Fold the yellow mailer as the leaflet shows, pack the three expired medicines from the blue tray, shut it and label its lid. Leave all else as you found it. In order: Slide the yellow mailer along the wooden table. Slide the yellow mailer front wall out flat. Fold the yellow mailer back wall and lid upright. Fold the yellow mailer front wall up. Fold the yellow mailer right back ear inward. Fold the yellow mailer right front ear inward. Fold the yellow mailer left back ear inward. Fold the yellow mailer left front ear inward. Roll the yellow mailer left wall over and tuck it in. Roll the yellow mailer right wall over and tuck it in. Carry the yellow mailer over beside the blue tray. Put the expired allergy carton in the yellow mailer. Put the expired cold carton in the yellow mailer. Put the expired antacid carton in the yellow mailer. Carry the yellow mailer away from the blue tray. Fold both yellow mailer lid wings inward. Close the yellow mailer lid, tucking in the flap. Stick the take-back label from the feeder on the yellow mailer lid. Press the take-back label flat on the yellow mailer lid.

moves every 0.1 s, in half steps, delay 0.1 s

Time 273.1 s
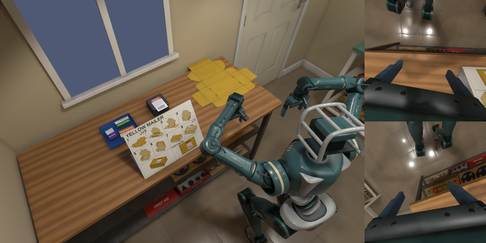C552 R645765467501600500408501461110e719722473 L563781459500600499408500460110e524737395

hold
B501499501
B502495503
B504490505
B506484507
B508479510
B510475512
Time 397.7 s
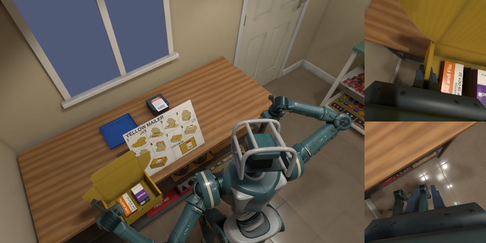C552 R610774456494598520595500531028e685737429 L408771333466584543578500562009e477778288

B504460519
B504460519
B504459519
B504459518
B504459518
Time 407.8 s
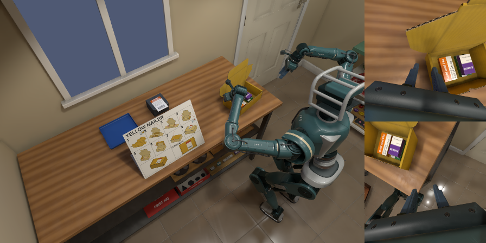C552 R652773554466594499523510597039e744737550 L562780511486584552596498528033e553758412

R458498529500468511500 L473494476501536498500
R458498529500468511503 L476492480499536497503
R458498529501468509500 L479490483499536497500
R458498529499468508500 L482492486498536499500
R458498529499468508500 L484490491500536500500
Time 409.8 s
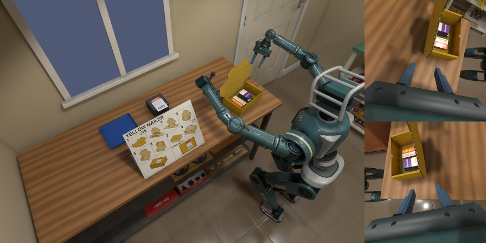C552 R615772579463583458429505571051e691743554 L544770512545583534567493426049e560752436

hold
hold
R486504488500504500497 L513506512
R469510475500506500500 L523514522502498501495
R464514471501506498496 L528518526
R466516471501506498486e494496498 L527516524501498503486
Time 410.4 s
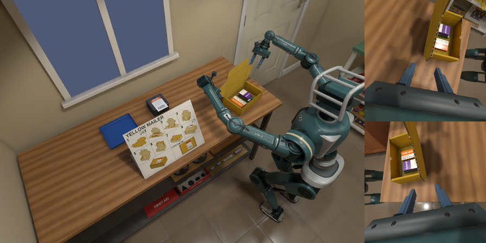C552 R612773577462583459431505572048e691744554 L546771515544583535568494427048e560753436

R470516473 L527512524
R475512477 L522512522
R484508487 L514508514
R495504496
L500500500
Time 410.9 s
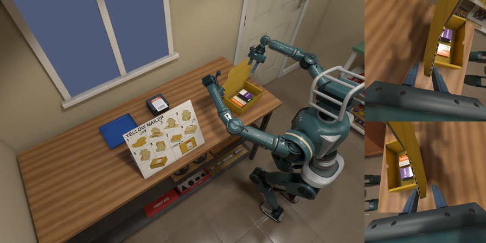C552 R605776570462583460433505574034e689744553 L553775520543583535569495427034e560756437

R500500500499500502466 L498500499501498498466
R500500500
L500500500500500500500
hold
hold
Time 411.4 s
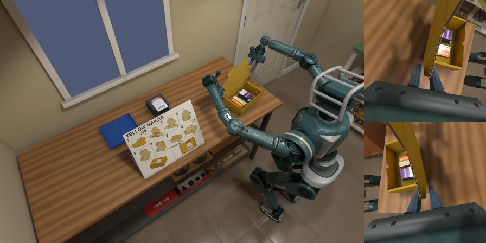C552 R605777570461583460433505574016e690744554 L552775520544583536569495428016e560756437

hold
hold
hold
R503500497501516498500 L504500495500484500500
R506498491501530498500 L507498492499468502500
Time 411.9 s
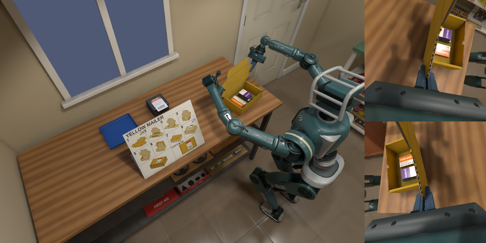C552 R605776570461583459433505574002e690744554 L553775520543583536569495428002e560756437

R509498488501536498500 L512498492499464502500
R509498488501536498500 L512500492499464502500
R507500488501536498500 L512500492499464502500
R505498487501536498500 L511498494499464502500
R505498487501536498500 L512498496499462502500
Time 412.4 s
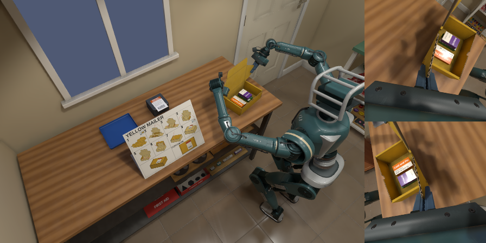C552 R607776567451583475460504591002e704741556 L555775518529584547588495453002e555759424

R503498486499536497500e526470493 L512498496499462502500e498488471
R501500486500536496500 L512498496499464502500
R501500486500536496500 L514498497499464502500
R501502486500536496500 L515498500499464502500
R501500487500536496500 L514496501499464502500
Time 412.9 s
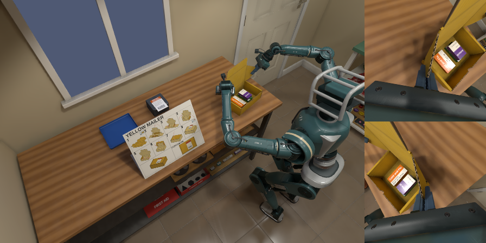C552 R608776564446584493493504600002e711734554 L559775517511585552599496487002e554757417

R499500487500536496500 L512498503501464503500
R499500487501536496500 L512498503501464503500
R500500485500536496500 L514496503501464503500
R497502486500536496500 L514498503499464502500
R494502487500536496500 L510498506501464503500
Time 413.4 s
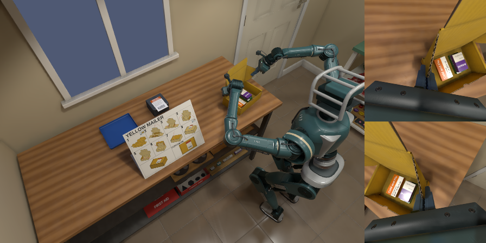C552 R607776560448584513527502596002e711725550 L562774517492585551598497521002e555754418

R492502488500536496500 L510498506501464503500
R493502486500536496500e465464469 L512498507501464503500
R493502486499536497500e464464466 L512496509501464503500
R494502487501534498500 L512498509503464503500
R496502488504534501500 L514498508506466507500e512480524
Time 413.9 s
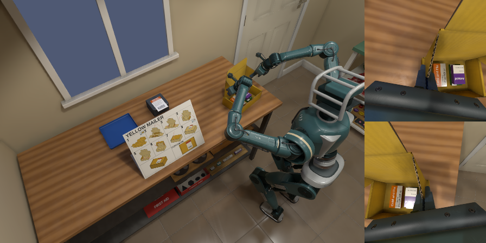C552 R605776557456585530558501581002e704716542 L566774518473586543585499553002e557750425

R500506485508532507500e477482476 L516502504513470512500
R502510484513526512500e486490488 L517506500517474516500
R504514484517520517500e491498496 L517510496523480518500
R508518486520514519500e496506505 L516512493526486521500
R510520487522506520500e499514513 L513514490527494524500
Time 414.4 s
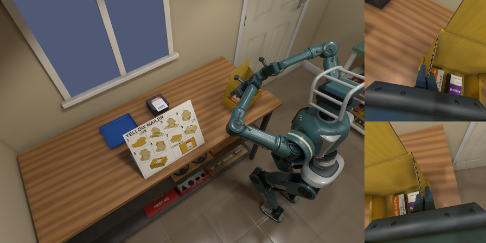C552 R605777554459578548577501564002e699711537 L569775519455579542568500573002e559747430

R513522490523502522500e500518517 L511514489526500526500
R512522492526498521500e494518515 L511516489526504526500
R511524494527494519500e489516511 L509518488526506527500
R510524497526494517500 L506516490524508527500
R510522497522494515500 L506514491519508523500
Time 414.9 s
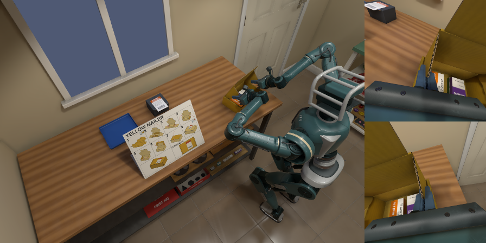C552 R608782550443550565577504564002e698715541 L572781516438552558567497574002e557752426

R507516499514496508500 L506508496514506514500
R504510501507500503500 L504504500508504507500
L502500501505502504500
L502498501
hold
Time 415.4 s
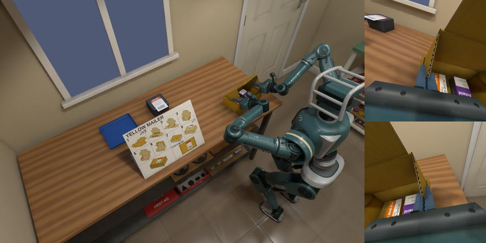C552 R609784549437536568574503567002e696719543 L573784515434538565570499572002e556755425

hold
R499504502 L502498501502502501513
hold
hold
hold
L510500487497500497506
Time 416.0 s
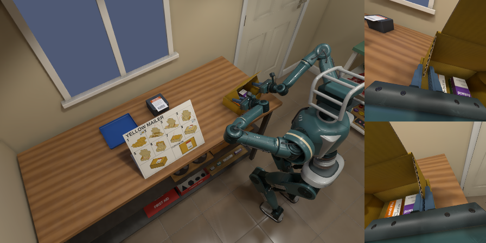C552 R609785549437537569574502567002e695719542 L573783515435538566570498571015e556755424

L530500462491500490500e499486491
L542498444486500486505e501480487
L544496438486500486500e503480488
L519494436486498488500e497486469
L477488435483496489500
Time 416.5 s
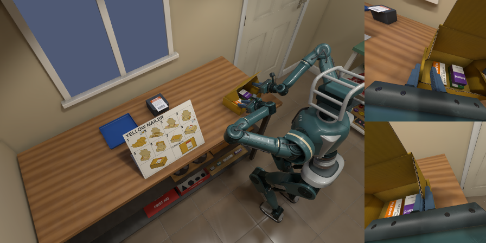C552 R609785549437537568574502567002e695718542 L582782502439550562571498571026e556752422

L454482447483506493503
L460478471489522500500
L472472489493532501500
L477468493495536502500
L482464497495538502500
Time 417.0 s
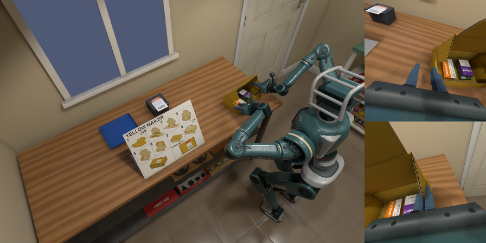C552 R609785549437537569574502567002e695718543 L573776493451558565581503558029e554752399

L489464500497538503500
L495464507495538502503
L497462512491536501500
L499458519489536500500
L497456525489538500500
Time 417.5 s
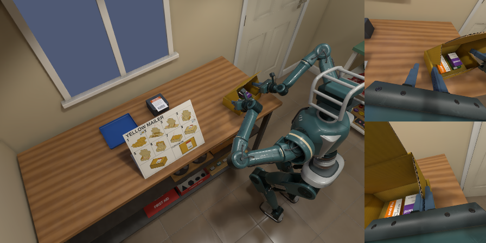C552 R609785549437537569574502567002e695718543 L571767494473561575595506529032e557753385

L494454530488538502503
L491454533488536502500
L490456537489536500500
L489458539489536500500
L491464538488536502503
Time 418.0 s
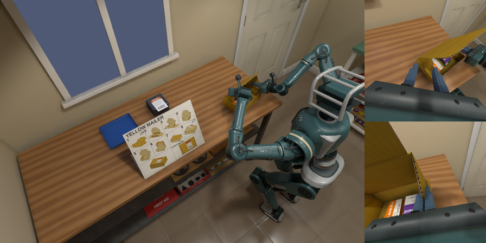C552 R609785549437537569574502567002e695718543 L569753503502569572599507491035e555749394

L492468536488536502500e502476559
L491474533491536501500
L493482529491536501500
L505494536489534500500
L526498553489534500500
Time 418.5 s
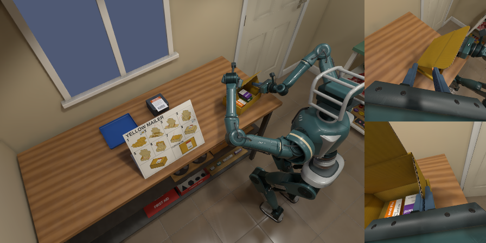C552 R609785549437537569574502567002e695718543 L567745512525575561590505457038e556743411

L551500568491530501500
L571502571493524501500
L580502569493524501500
L586500565494526500500
L578506542496520500504
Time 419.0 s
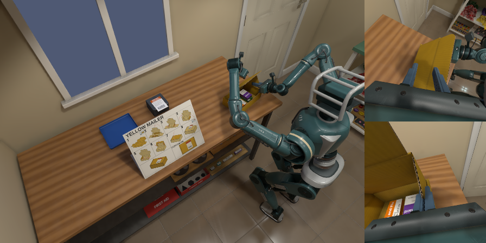C552 R609785549437537569574502567002e695718543 L585746529539580546575501434038e563739436

L559520504497512501500
L540536480500506500511
L527550476
L517558483496500499508
L504564495493500495500
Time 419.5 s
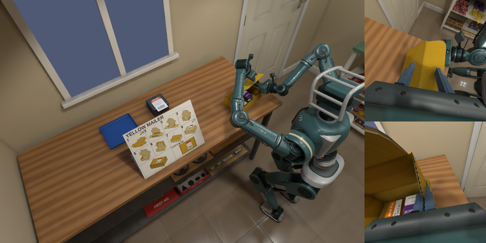C552 R609785549436536568574502567002e695719543 L598753529543580541569500428055e564742439

L498552499493502495500
L495536502495500496500
L495520502496500499500
hold
hold
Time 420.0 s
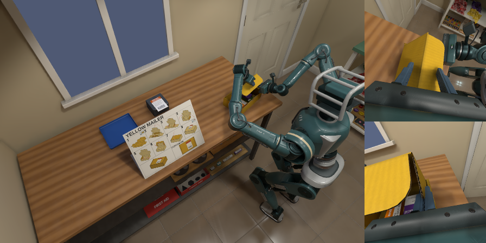C552 R609785549436536568574502567002e695719543 L598762529546580538569495428058e562747439

R500500504497502497513
hold
hold
hold
R504502495499500497506
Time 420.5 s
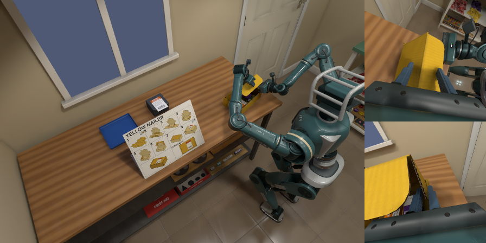C552 R609785550437537568574502567015e696719543 L598762529546580537569494428059e562747439

R522502477494500493500e510484491
R544500455487500488505e525474486
R559496450486500486500e539472488 L497504501
R566496464486500486500e555478492
R568492503486502486500e587502515
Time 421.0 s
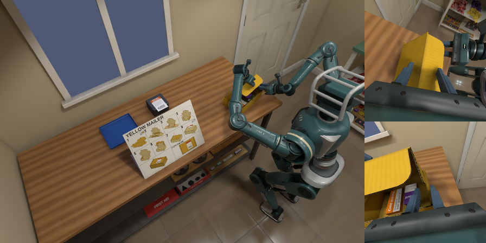C552 R620784541441548565574501567026e701714541 L598762529546580537569494428059e562748439

R565486541486504488503e617540542
R548484558478500496500e629572549
R529484557471494503500e621578536
R513484555467492506500
R500488554467490506505
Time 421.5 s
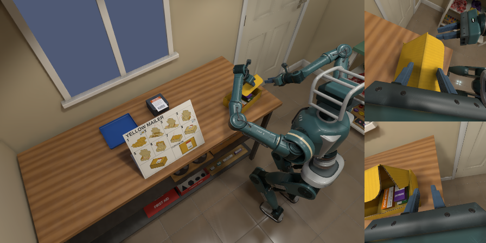C552 R633780552442563552573513567029e730726549 L598762529546581537569494428059e562748439

R481496557468490498500
R467502562469490492505
R450504566470490488500
R440508569474490485505
R435512567474488485500
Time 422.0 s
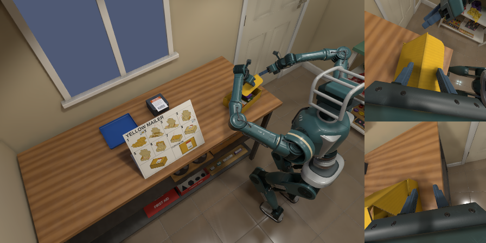C552 R624780569443578526569529566043e733732551 L598762529546581537569494428059e562747439

R431512559472488484504
R434512542472490484500
R433514523474490485507
R431516494477492487500
R428518469486494488505
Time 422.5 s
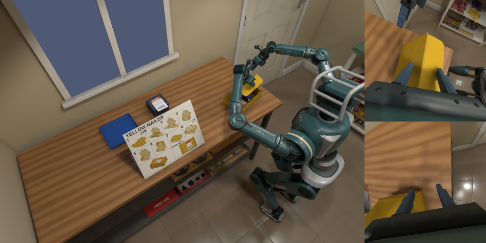C552 R608783580453588501567535565055e705737555 L598762529546581537569494428059e562747439

R424518453491494490500e407504474
R423520445495496491505
R422522441497498492500
R428524439497498492500
R441528438496496490500
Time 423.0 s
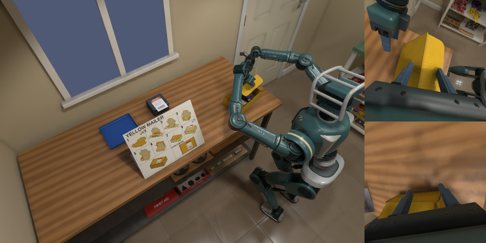C552 R586789566462592490568535565065e679740548 L598762529546581537569494428059e562747439

R455530439496496488500
R472522457499498491500
R487512478500500496500
R496504494
hold
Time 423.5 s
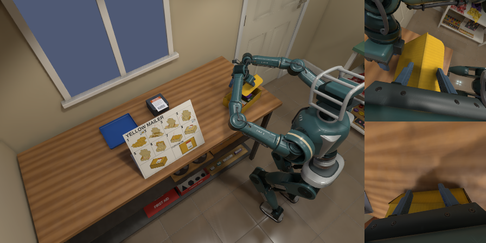C552 R577794554470594487569531565065e666743540 L598762529546581537569494428059e562747439

hold
hold
R506510491496494494500
R511518483489490489500
R513516484489492489500
R512506487492494493500 L496506500501498503497
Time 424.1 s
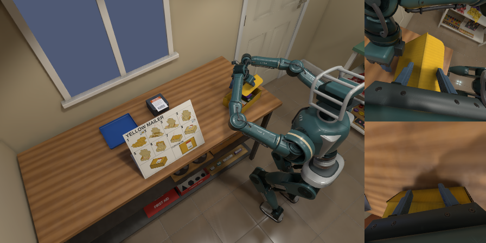C552 R578796552474595483568531567065e664745539 L598762529546581537569494428059e562747439

R507500492495496496500 L496522500507496509500
L495542502512496513500
R501502498 L494550504511496511500e487516478
L491550505508498507500e490518483
L498546499512500513500e488514476
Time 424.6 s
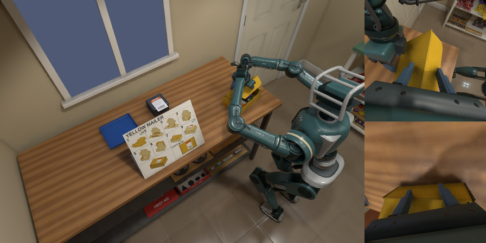C552 R580797551478595478567531568065e663746538 L598767529541581543570502429056e560750435

L507544492516500519504
L511540489517498517500
L507540492514500514500
L505540493510500513500
L504540495505500509500
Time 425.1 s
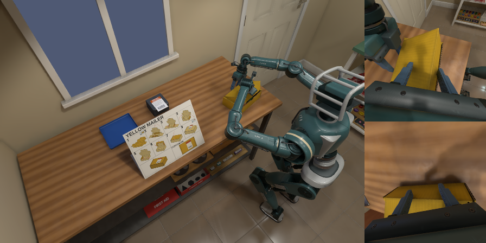C552 R580797551478595479567531568065e663746538 L599779527530578554569522431061e557753428

L502530494493498495500
L501516496480498481504
L502510494474500474500
L504508495474500474503
L504510495472500474500
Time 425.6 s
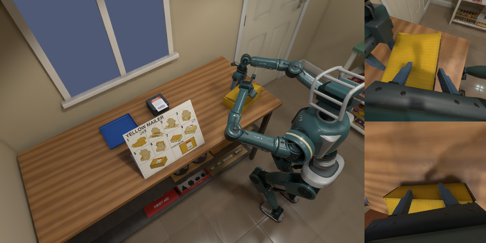C552 R580797550478595478567531568065e663746538 L601783525535580548570512430066e557756428

L504512495474500474500
L503516497480500479500
L501518498484500485500
L501514498490500492500
L500510500495498496500
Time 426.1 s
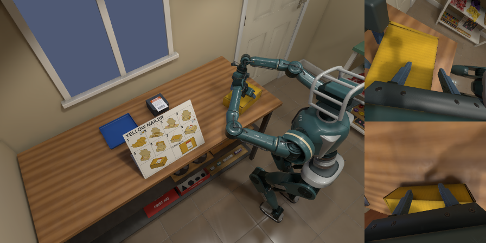C552 R580797550478595478567531568065e663746538 L602786525551580532569484430068e558759434

hold
L500506500496500499500
hold
hold
R493474508505502504500 L501486498
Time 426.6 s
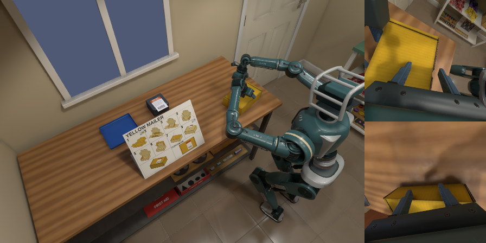C552 R580797551478595478567531568065e663746538 L602787525552579531569481430068e559759434

R486446514509504510492 L501464498499500502487
R493434512509506514500 L498448495502500505500
R504440510510508517484 L497446490503500508477
R519446516510508519500 L499448480503500510500
R534450518510508519493e579452534 L499450470502500512481
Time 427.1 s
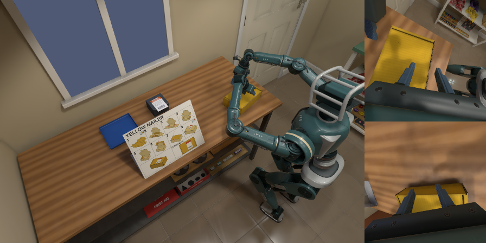C552 R578785553468594486567533567049e668739540 L601777523550581532570484430046e559754434

R546458519509508516500 L498454461502500512500
R553466519507506516494 L500456452503500510482
R556474520506504513500 L501460442503502510500
R557478519504504510495 L503464434504502512482e492474445
R556484516504504510500 L500470429502500512500
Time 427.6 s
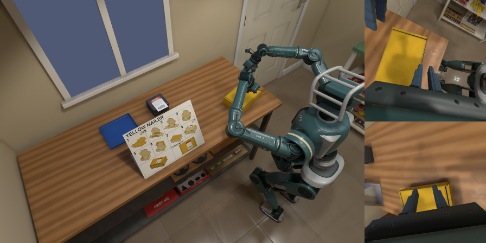C552 R591774559453588496565538565035e691730548 L601765512541585534571493430014e558747425

R551490514505504509500 L501478434501500509500
R535496510502502505500 L501488455
R517498505501500503500 L501494477501500503500
R506500502 L499498491
hold
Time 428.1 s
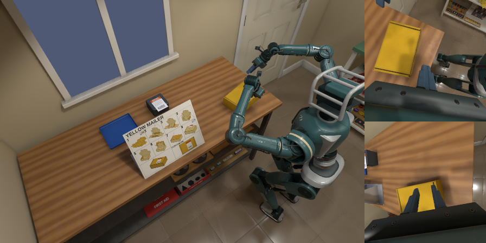C552 R602772561447585500564541565030e706728551 L602760498535587535571500429000e556744414

hold
hold
hold
R487500516496514505500
R471500534494530510500
R467502541493534512500
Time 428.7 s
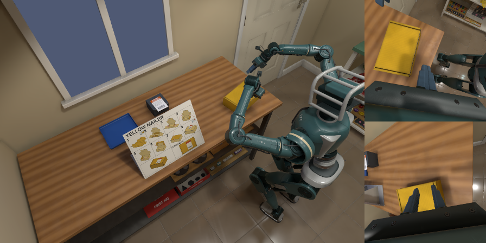C552 R601771563446584501566542562030e705728551 L602759497535587536571500429000e556744413

R467502539493534512500
R467500539493534512500
R469500539495534513503
R469500539493534512500
R469500539493534512500
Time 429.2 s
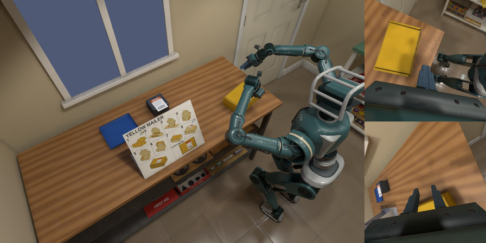C552 R592772574439578515577553535033e699728550 L602759497535587536571500429000e556744413

R469502539493534512500
R469502539495534513500e465494484
R471500540495534513500e462494483
R471500540493532512500e459498484
R471502540493532512500e457504485
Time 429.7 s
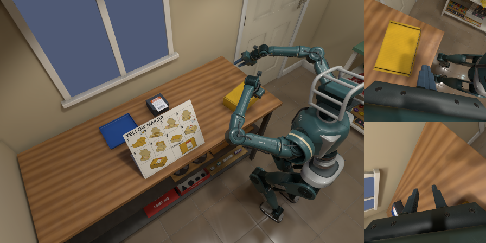C552 R584772585438572530577564507033e690727547 L602759497535587535571500429000e556744413

R471502540494534510503e456514487
R471502540494534510500e454524490
R473502536494532510500e459530490
R485502522497520507500
R495500507
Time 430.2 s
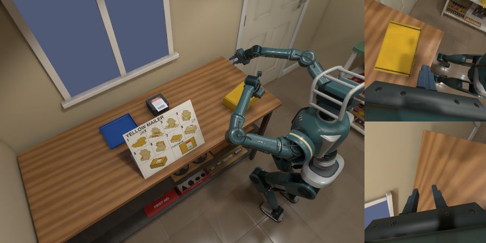C552 R577773595441568543569570482033e678732544 L602759497535587536571500429000e556744413

hold
hold
R500500500500500500500
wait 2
B501501502
B503506509
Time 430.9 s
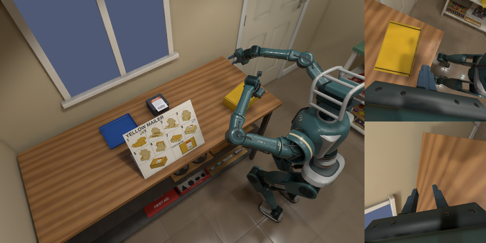C552 R575773596442567546566572477036e677733543 L602759497535587536571500429000e556744413

B506512519
B510518529
B513523538
B515528545
B516532550
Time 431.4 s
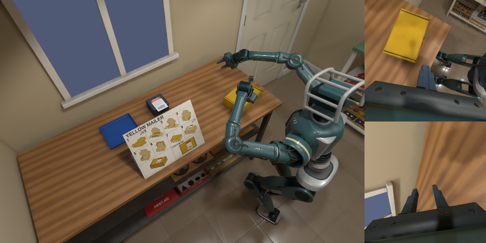C552 R550773582438567540568572484036e660733540 L586759486531587539578500437000e550744401

B517534554
B518535557
B518536558
B518535556
B517533552
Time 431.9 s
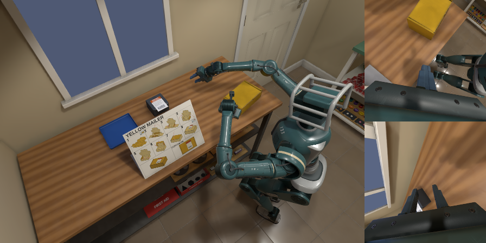C552 R501773544431567526570572499036e619733527 L557759458522587545589500455000e540744368

B515529547
B513525541
B511520533
B508515524
B505509514
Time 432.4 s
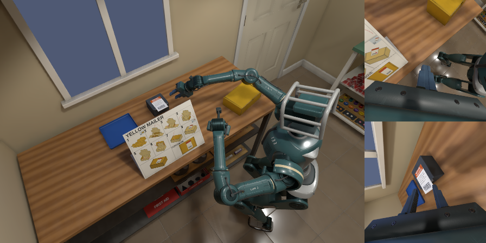C552 R473773512428567516569572509036e588733510 L541759435516587548595500468000e537744340

hold
hold
R500514496488506508500 B500500500
R498528488476510516500
R496534488470512520500e512514530
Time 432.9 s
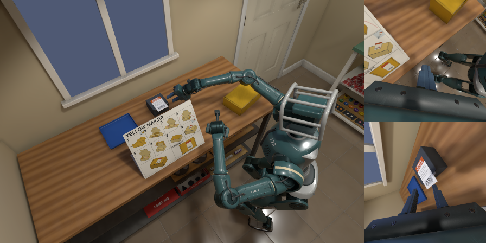C552 R469775505425565512566575505036e584733508 L538759431514587548596500471000e537744336

R495530491470512520500e509524532
R492528493470512520500e505526526
R489526489470512520500e502530522
R488524491470512520500e499540523
R487522495471512519500e499550523
